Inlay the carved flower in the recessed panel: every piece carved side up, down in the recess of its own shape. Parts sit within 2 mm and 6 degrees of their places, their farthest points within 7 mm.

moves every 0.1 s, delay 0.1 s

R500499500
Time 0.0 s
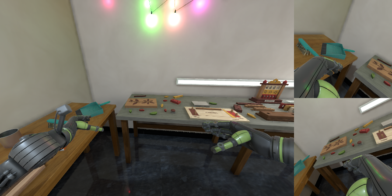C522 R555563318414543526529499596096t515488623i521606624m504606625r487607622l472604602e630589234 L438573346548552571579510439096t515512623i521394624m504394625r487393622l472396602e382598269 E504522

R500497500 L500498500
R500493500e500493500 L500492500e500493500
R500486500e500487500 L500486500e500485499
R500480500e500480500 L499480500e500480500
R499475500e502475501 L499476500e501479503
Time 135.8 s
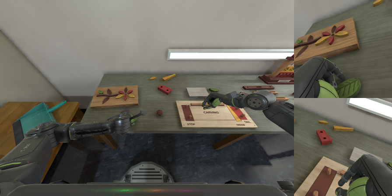C549 R584617335463593498496500600000t515538624i516556626m507543574r490540566l479539560e632570241 L476644328519597512540503408030t515484625i515423626m506457575r490460566l479461560e401598284 E500549

Lt500493500i499505500
hold
Lt500494500i500506500
Lt500495500i500507500
Lt500495500i500507500
Lt500495500i500507500
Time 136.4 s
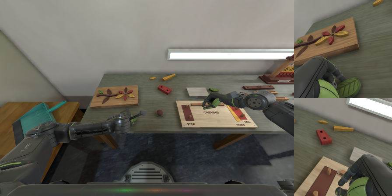C549 R584617335463593498496500600000t515538624i516556626m506543574r490540566l479539560e632570241 L476644328519597512540503408018t515476625i515430626m506457574r490460566l479461560e401598284 E500549

Lt501494498i501507498m500500499r500500499l500500499
Lt501487496i502513496m500500497r500500497l500500497
Lt502481495i503518494l501500497
Li502517495m500500497r500500497l501499497
Lm500500497r500500497l501499497
Lm500500497
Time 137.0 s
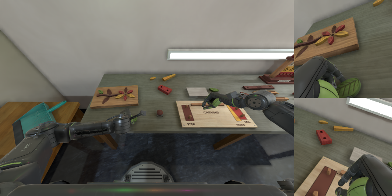C549 R584617335463593498496500600000t515538624i516556626m506543574r490540566l479539560e632570241 L476644328519597512540503408016t515475624i516432625m506457571r490460563l479461557e401598284 E500549

Lt501482495m500500497r500500497l500500498
hold
Lm500500497r500499497l500499498
L500493500
L500483500m501500497r500499498l500499498
L499471499
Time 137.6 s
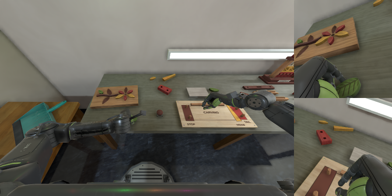C549 R584617335463593498496500600000t515538624i516556626m506543574r490540566l479539560e632570241 L476643328519597512540503408016t515475624i515432625m506457566r490459558l478459553e401598284 E500549

L499459499m500499498r500499499l500499499e500486512
L499456499e501483514
L500461499e503485513
L500473499m500499499r500499499
L499488499
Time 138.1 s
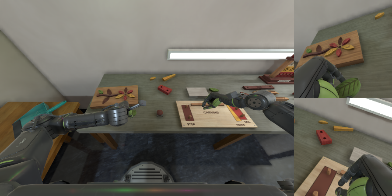C549 R584617335463593498496500600000t515538624i516556626m506543574r490540566l479539560e632570241 L476624328519597512540503408017t515475624i515432625m506456563r490458557l478458551e401591290 E500549

hold
hold
hold
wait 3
L499500499
hold
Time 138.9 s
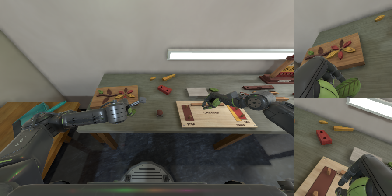C549 R584617335463593498496500600000t515538624i516556626m506543574r490540566l479539560e632570241 L476621328519597512540503408017t515475624i515432625m506455562r490457556l478458551e402590291 E500549

hold
hold
B502498498
B509493491
B519486481
B528478471
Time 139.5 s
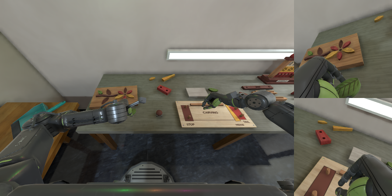C549 R585616336463593499496500600000t515538624i516556626m506543574r490540566l479539560e633571242 L476621328519597512540504408017t515475624i515432625m506455562r490457556l478458551e402590292 E500549

L503501504 B536471463
B542466457
B545462452
B547460449
B548460449
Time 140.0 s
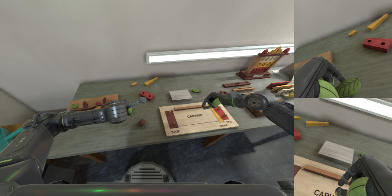C549 R584617335463593498496500600000t515538624i516556626m506543574r490540566l479539560e632570241 L476621328519597512540503408017t515475624i515432625m506455562r490457556l478458551e402590291 E500549

B546461451
B543464455
B538469460
B531475468
B522482477
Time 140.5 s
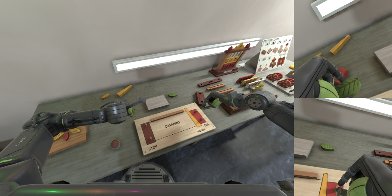C549 R584617335462593498496501600000t515538624i516556626m506543574r490540566l479539560e631570240 L476621327519598512540503408017t515475624i515432625m506455562r490457556l478458551e401590290 E500549

B513490486
hold
hold
hold
hold
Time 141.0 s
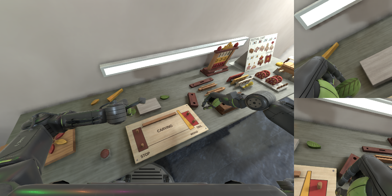C549 R584617335463593498496500600000t515538624i516556626m507543574r490540566l479539560e631570240 L476621327519597512540503408017t515475624i515432625m506455562r490457556l478458551e401590290 E500549

hold
hold
hold
hold
L489499496500502500500
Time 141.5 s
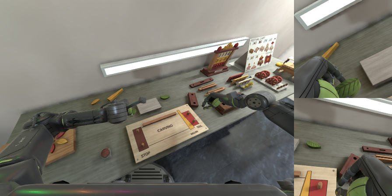C549 R584617335462593498496500600000t515538624i516556626m506543574r490540566l479539560e631570241 L476621328519597512540503408017t515475624i515432625m506455562r490457556l478458551e401590291 E500549

L479500493500504500500
L469500490500506500500
L461500488500508500500
L454501486500510499500
L451501485500511499500e450461441
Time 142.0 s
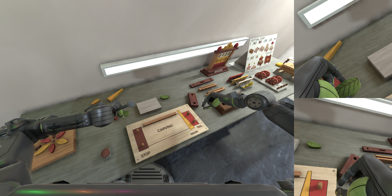C549 R584617335462593498496500600000t515538624i516556626m507543574r490540566l479539560e632570241 L464621324520598510532503405017t515475624i515432625m506455562r490457556l478458551e387585279 E500549

L450500485500510500500e458454439
L450500485500510500500
L451501485500511500500
L451501485500511500500
L450501485500511499500
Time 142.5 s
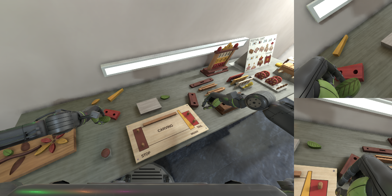C549 R584617335463593498496500600000t515538624i516556626m506543574r490540566l479539560e632570241 L437623316521598505512503401017t515475624i515432625m506455562r490457556l478458551e367561246 E500549

L451500486500510499500
L456500488500509500500
L461500489500509500500
L466500490500508500500e507471491
L472500493500506500500e506478498
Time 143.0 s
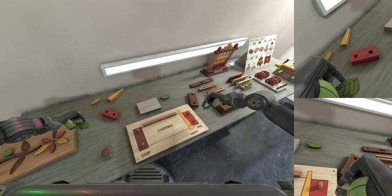C549 R584617335463593498496500600000t515538624i516556626m506543574r490540566l479539560e632571241 L412624308523597500493502400017t515475624i515432625m506455562r490457556l478458551e368539226 E500549

L477500495500505500500e503489496
L479500495500504500500e501501490
L480499494500504500500
L473500491500506500500
L462501488500509500500
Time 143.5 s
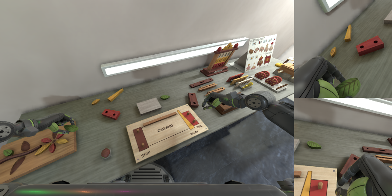C549 R584617335463593498496500600000t515538624i516556626m506543574r490540566l479539560e632571241 L398624305523597498484502401017t515475624i515432625m506455562r490457556l478458551e369535221 E500549

L455501486500511500500
L453501486500511500500
L452501486500511500500
L451501486500511500500
L451501486500511501500
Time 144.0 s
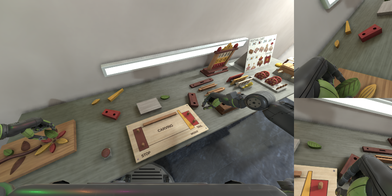C549 R584617335463593498496500600000t515538624i516556626m507543574r490540566l479539560e632571241 L374625297522597494466502406017t515475624i515432625m506455562r490457556l478458551e369544214 E500549

L451502486499511501500
L453502486499511501500
L456503487499510501500
L462506490500508501500
L472513492500506501500
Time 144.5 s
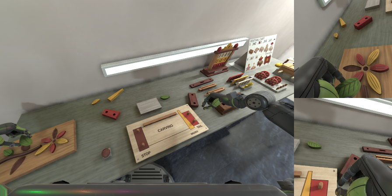C549 R585617335463593498496500600000t515538624i516556626m506543574r490540566l479539560e632571241 L347626289520597489448502415017t515475624i515432625m506455562r490457556l478458551e367550224 E500549

L483516495
L492515498499501501500
L498510499
hold
hold
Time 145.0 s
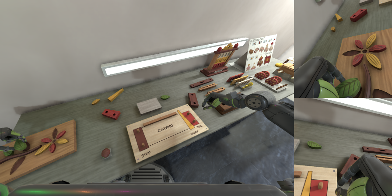C549 R585617335463593498496500600000t515538624i516556626m506543574r490540566l479539560e632571241 L339634287519597488443501418017t515475624i515432625m506455562r490457556l478458551e366555235 E500549

hold
hold
hold
L502498501
hold
hold
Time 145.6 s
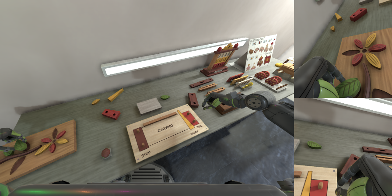C549 R585617335463593498496500600000t515538624i516556626m506543574r490540566l479539560e632571241 L339634287519597488443501418017t515475624i515432625m506455562r490457556l478458551e366555235 E500549

L501499501
hold
L500500501
L498505501500501500500
L497509502501502500500
L498508502
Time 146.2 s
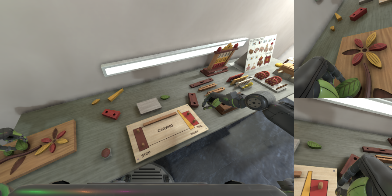C549 R584617335463593498496500600000t515538624i516556626m506543574r490540566l479539560e632571241 L338635287519597488442501418017t515475624i515432625m506455562r490457556l478458551e366555236 E500549

L500504501
L501501500
hold
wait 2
L501500500499500500500
L501501500
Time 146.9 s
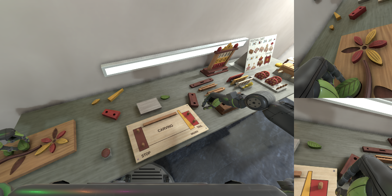C549 R585617335463593498496500600000t515538624i516556626m506543574r490540566l479539560e632571241 L338637288519598488442502419017t515475624i515432625m506455562r490457556l478458551e366557239 E500549

L500502500
L500503500
L501504500
R501500500 L501504500e501505502
Le500505501
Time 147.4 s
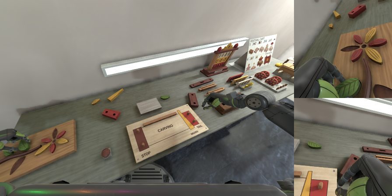C549 R584617335463593498496500600000t515538624i516556626m506543574r490540566l479539560e632571241 L338639288519597487442501419017t515475624i515432625m506455562r490457556l478458551e366558240 E500549

hold
hold
hold
L502502501
L503502501
hold
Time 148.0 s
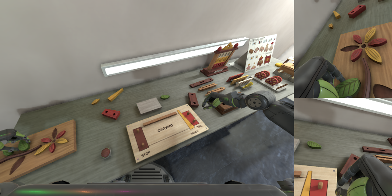C549 R584617335463593498496500600000t515538624i516556626m506543574r490540566l479539560e632570241 L338639288519597488442501419017t515475624i515432625m506455562r490457556l478458551e366558240 E500549

hold
L503502500
L504502500
hold
hold
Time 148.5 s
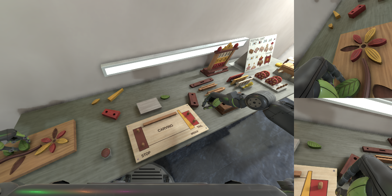C549 R585617335463593498496500600000t515538624i516556626m506543574r490540566l479539560e632570241 L338639287519597488442501419017t514475624i515432625m506455562r490457556l478458551e366557239 E500549

hold
hold
hold
hold
hold
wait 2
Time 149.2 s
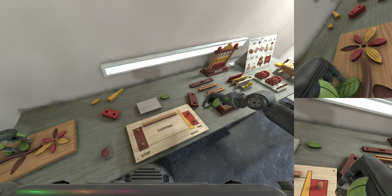C549 R584617335463593498496500600000t515538624i516556626m506543574r490540566l479539560e632570241 L339639287519597488442501419017t514475624i515432625m506455562r490457556l478458551e366557239 E500549

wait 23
L500500501t501489498i502510498
L499498501t500498500i500502500
L499497501t500502500i500498500
L500494501t500503500i500497500
L500489501t500503500i500497500
L501487500t500502500e499493495
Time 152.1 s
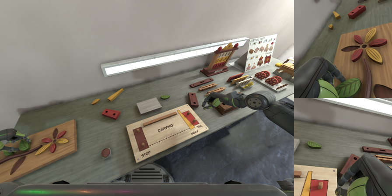C549 R585617335463593498496500600000t515538624i516556626m506543574r490540566l479539560e632570241 L339638288519597488442501419021t515478624i515430626m506455562r490457556l478458551e366557239 E500549

L501491499m500501504r500500503l501502502e499495497
L501496500i500499500m500502507r500501504l500501503e499498499
L501499500m500502507r500502507l500502505e499500500
Lm500500506l500501504e499500500
Lm500500505r500500503
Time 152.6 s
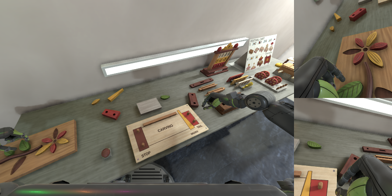C549 R585617335463593498496500600000t515538624i516556626m507543574r490540566l479539560e632571241 L339635288519597488442501419023t515480624i515427626m506457569r490459560l478460554e366555238 E500549

Lm500500502r500500502l501500502
Lm500500502r500500502
Ll500500502
Lt500488500i500513500r500501502l500500502
hold
L500499501t500497499i500504499
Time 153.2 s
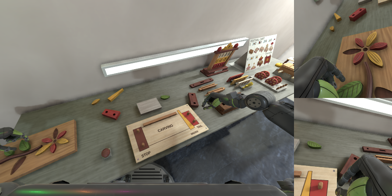C549 R585617335463593498496500600000t515538624i516556626m506543574r490540566l479539560e632571241 L339635288519597488442501419019t515477625i515430626m506457574r490460566l478461559e366555238 E500549

L500500501t501492498i501508497m500500499r500500499l501500499
L500500501500500499500t500499499i500504499m499500500r500499500l501500500
Lt501493498i502510498m500500499r500499498l500500499
Lt501489497i502513496m500500497r500500497l500500497
Lt501487496i502513495
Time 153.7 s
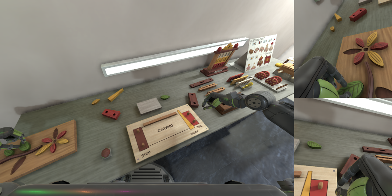C549 R585617335463593498496500600000t515538624i516556626m507543574r490540566l479539560e632571241 L338635288520597488442502419002t515467623i516443624m506457574r490460566l479461559e366556239 E500549

L500500501m500500497r500500497
L500502501t499507502i498492503m500500503r500500503l500500503
L501505501t500504502i499494502m500500501r500500501l500500501
L502509500t499505503i498491503m500500502r500500502l500500502
L502512500i499492502m500500502r500500502l500500501
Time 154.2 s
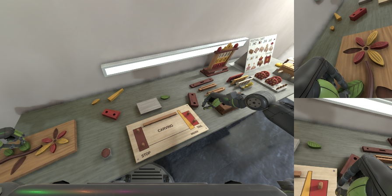C549 R585617335463593498496500600000t515538624i516556626m506543574r490540566l479539560e632571241 L338636288520597488442502419000t516464623i517446624m506457573r491460565l479461558e366557240 E500549

L503518500t500504502i499491503
L503522500t499506502i498491503
L503521501i499492502
L503514501t499508502i499496500
L501502502t499509502
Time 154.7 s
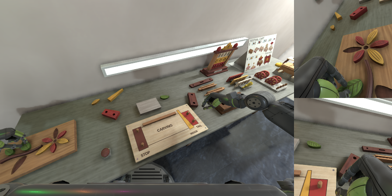C549 R584617336462593498496500600000t515538624i516556626m506543574r490540566l479539560e631571242 L337637289519598489443502418000t516462623i516440626m506457574r491460566l479461559e364559241 E500549

L498491504t499509502
L493483505t499508502i500501500
L494482504t500499500i500502500
L498490502t500496499
hold
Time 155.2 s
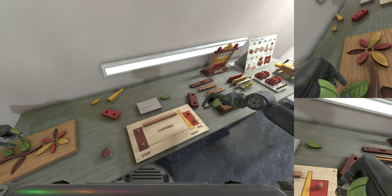C549 R585617335463593498496500600000t515538624i516556626m507543574r490540566l479539560e632571241 L336632290520597488442502419009t514471626i515438626m506457575r491460566l479461559e366558240 E500549

Li500501500
hold
hold
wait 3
L506491501t500511500i499488500
L512483504500499500500t500517500i499483500
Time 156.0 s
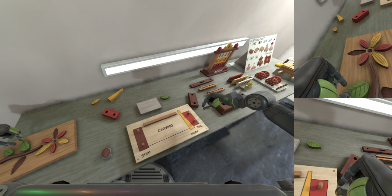C549 R585617335463593498496500600000t515538624i516556626m506543574r490540566l479539560e632571241 L336631290520597488442502419005t515468624i515439626m506457575r491460566l479461559e366558241 E500549

L524484510501497500500i500485500
L537491517501496500500
L545496520500496500500
L549498521500495500500
L550499522500495500500
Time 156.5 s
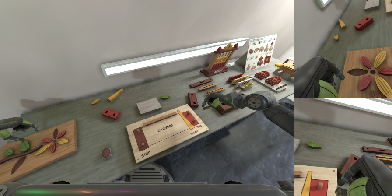C549 R585617335463593498496500600000t515538624i516556626m506543574r490540566l479539560e632571241 L354626298520597489447502415030t515484624i515422626m506457575r491460566l479461559e366546232 E500549

L550499522500495499500
L550500522500495499500
L549499522501495500500
L549499522501495500500
L549499522500495500500
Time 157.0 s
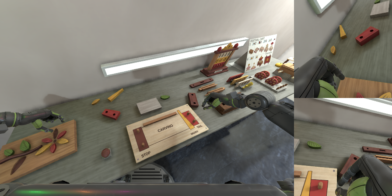C549 R585617335463593498496500600000t515538624i516556626m506543574r490540566l479539560e632571241 L381626310521597492455502411030t515484624i515422626m506457575r491460566l479461559e367542229 E500549

L549500522500495500500
L549500522500495499500
L549499521500495499500
L549499521500495500500
L548500522500495500500
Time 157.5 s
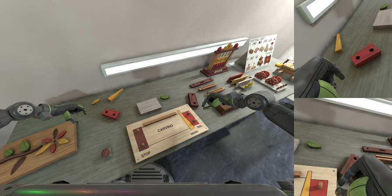C549 R584617335463593498496500600000t515538624i516556626m506543574r490540566l479539560e632571241 L408626322522597493463502407030t515484624i515422626m506457575r491460566l479461559e366549236 E500549

L548500522501495500500
L548500522501495500500
L547499522500494500500e512541532
L547499522500494500500e517539536
L548499522501495500500e523538539
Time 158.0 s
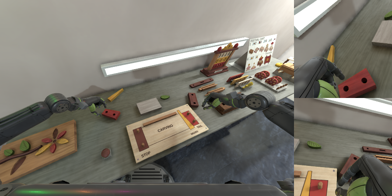C549 R584617335463593498496500600000t515538624i516556626m506543574r490540566l479539560e632571241 L435626335523597496472502404030t515484624i515422626m506457575r491460566l479461559e369571251 E500549

L548500522501495500500
L548500522500495500500
L548500521500495501500
L548499521500495501500
L548499521501495500500
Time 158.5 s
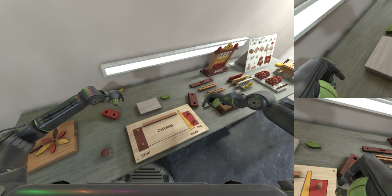C549 R584617335463593498496500600000t515538624i516556626m506543574r490540566l479539560e632570241 L462626347522597498481502402030t515484624i515422626m506457575r491460566l479461559e385590273 E500549

L548499521501495500500
L548500521500495500500
L547499521500495500500e546505529
L547499520501495500500e546501526
L547499521501495500500e548499524
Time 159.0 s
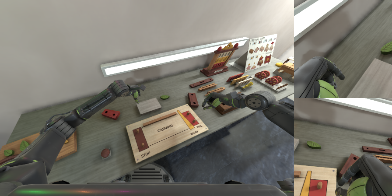C549 R584617335463593498496500600000t515538624i516556626m507543574r490540566l479539560e631571241 L489626359522598500491502400030t515484624i515422626m506457575r491460566l479461559e410598291 E500549

L548499521501495500500
L548499521501495500500
L547499521501495499500
L546500520500495499500
L543505519500496500500e549481511
